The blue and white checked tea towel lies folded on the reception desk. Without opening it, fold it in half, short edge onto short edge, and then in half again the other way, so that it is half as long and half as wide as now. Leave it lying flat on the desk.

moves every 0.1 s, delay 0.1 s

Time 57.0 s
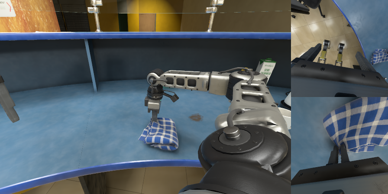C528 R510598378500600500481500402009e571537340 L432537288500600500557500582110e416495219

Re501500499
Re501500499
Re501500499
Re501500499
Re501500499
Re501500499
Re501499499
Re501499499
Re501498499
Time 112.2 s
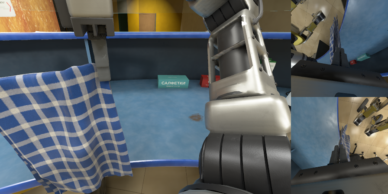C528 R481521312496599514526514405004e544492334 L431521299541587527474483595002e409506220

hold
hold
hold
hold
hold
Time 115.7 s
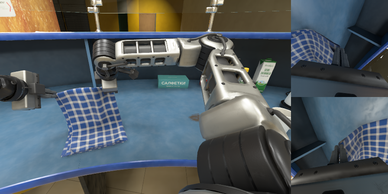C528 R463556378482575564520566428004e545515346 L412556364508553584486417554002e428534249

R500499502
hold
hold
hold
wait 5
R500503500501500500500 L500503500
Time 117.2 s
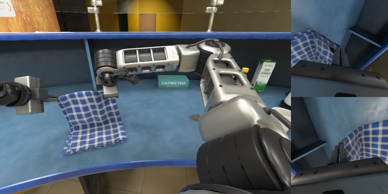C528 R463562379481571568519570431004e545519347 L413561365508553585486417553002e428537249

R505526493504500501500e501513502 L506526491
R507523488e504514502 L508524486499501499500
R509520483501500501500 L509521481497502498500
R510518481 L510518478496502498500
R510518480499500499500 L511518476495502497500
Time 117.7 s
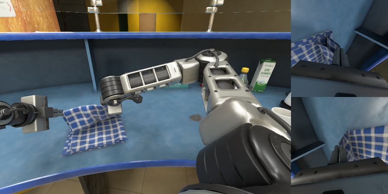C528 R466575374480567572517575436004e547526348 L416575359510554584485418555002e418544241

R509519479497500499500 L510519476493502497500
R509520480496500499500 L510520477492502497500
R509521481495500498500 L510520478491502496500e491499490
R508523482493500498500 L508522480489502496500e496499495
R507524483491501498500e500508501 L507523482489501496500
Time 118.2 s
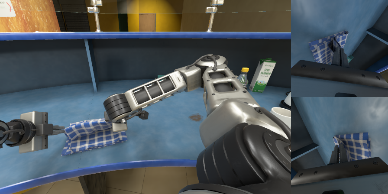C528 R472585363481571568519571432004e548529349 L422585346516563576482426565002e410544233

R506521486491500498500 L506521485490501496500
R505517490493500498500 L505518488491501497500
R503511494495500498500 L503510493494500498500
R501507496497500499500 L502507495496500499500
hold
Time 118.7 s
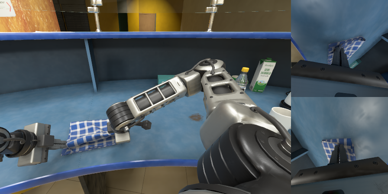C528 R475596356484580558521560423004e548532349 L425596339521574564479440577002e410546232

hold
hold
R501499499499500500520 L500499499499500500522
R501498498498500499500 L500498498498500499500
R501498496496500499500 L500497496497500499500
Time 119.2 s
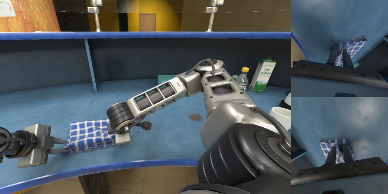C528 R475596355484581556521558422024e548532349 L425596338522576562479442579024e410546232

R501497493494500499500 L500497493496500499500
R502494489490500497500 L500494487494500499500
R503490486486500496500 L498490483491500498500
R500483490484500496500 L493482484489499499500
R496477495484500496500 L487476486488498501500
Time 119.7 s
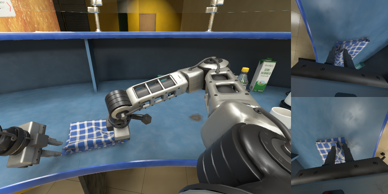C528 R476592350489591540524542412024e550530348 L425592331524582552477453585024e409542231

R491476499485498496500 L486474486489498501500
R488478502487495495500 L488475485491499501500
R487486502492485495500 L492482484492502503500
R486495502496475496500e489492501 L496488482494506505500
R484500503498471497500 L499488475494508506500
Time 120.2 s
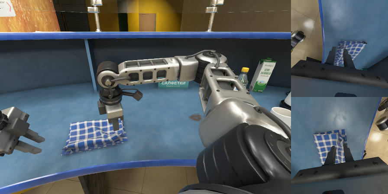C528 R470582350494598518542519411024e546526349 L419580323521591537479468592024e409531231

R482499503498471497500 L499485469493509506500
R482500503498471496500 L499483467492509506500
R482500504498470496500 L499483467492510506500
R482500504498470496500 L498484466493510506500e494480483
R483500503498471497500 L498484467493509506500
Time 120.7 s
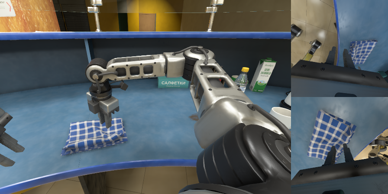C528 R460582352493599510584511447024e538524350 L418571306515597521499479598024e405523223

R484499503498471497500 L498486471493508506500
R485500503498471496500 L499488476494508505500
R484503503498471496500 L499488477495507505500
R482507503498471497500 L499488477495506504500
R484510502499475497500 L499486474494507504500
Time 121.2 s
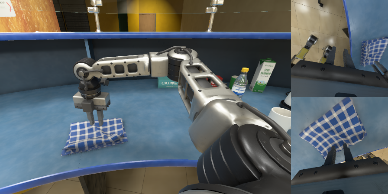C528 R451583353497600502600503499024e526524350 L418564291506599509515490598024e403515215

R488511502499480497500 L498486472494507505500
R492508501499486499500 L498488478495506504500
R495505501500492500500 L499493487497504503500
L500497494
L500499498499500500500
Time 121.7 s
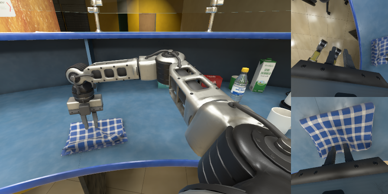C528 R446587354500600500596500527024e518526349 L417558279500600501526499597024e402510209

R500500500500500500500
hold
R501501499500500500540
R502504498500500500540
R503508497500501500540e501499500
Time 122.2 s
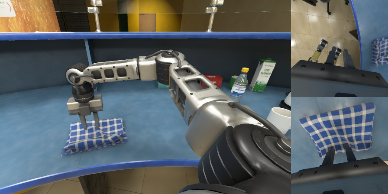C528 R446588354499600500596500528048e518526349 L417558279500600500525500597024e402510209

R503512494500501500540
R504515491500501500540
R505517489
R504516488
R503515489
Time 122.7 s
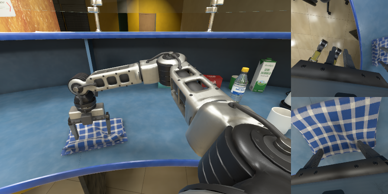C528 R448595349500600500597500526109e520527350 L417558279500600500525500597024e402510209

R502515491
R501512495
R501506498
R501497500
R499489504
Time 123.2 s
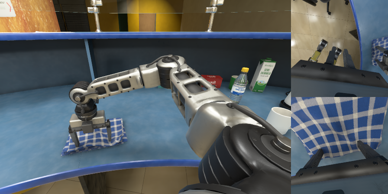C528 R449600346499600501597501526109e520529350 L417558279500600500525500597024e402510209

R496488514
R494492523
R494499527
R494505525
R495510516
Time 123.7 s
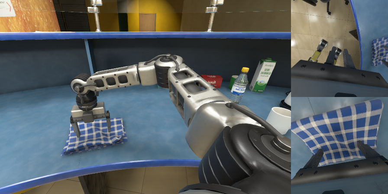C528 R447596356500600500597500526109e518529350 L417558279500600500525500597024e402510209

R498513507
R499513503
R500512501
R501514500
R501517500
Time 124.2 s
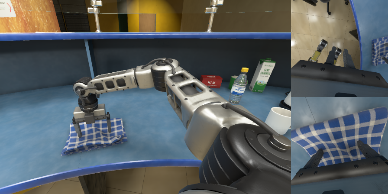C528 R445601360499600500597501526109e516531350 L417558280500600500525500597024e402510210

R501518500
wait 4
R501519500
R501520500
R501521500
R501522500
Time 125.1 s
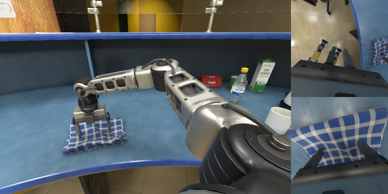C528 R445601360499600501597501526109e515532350 L417558280500600500525500597024e402510210

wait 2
R501522500499500499490
R501522500499500499490
R501522500500500499490
R503522501500500499490
R503522501499500499490
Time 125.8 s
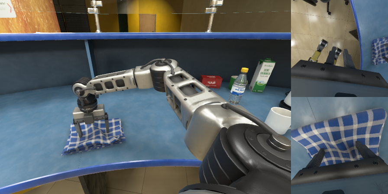C528 R444601360499600501596501526092e515532350 L417558280500600500525500597024e402510210

R504522501499500499490
R504522500499500499490
R504522500499500499490
R504522500499500499490
R504522500499500499490
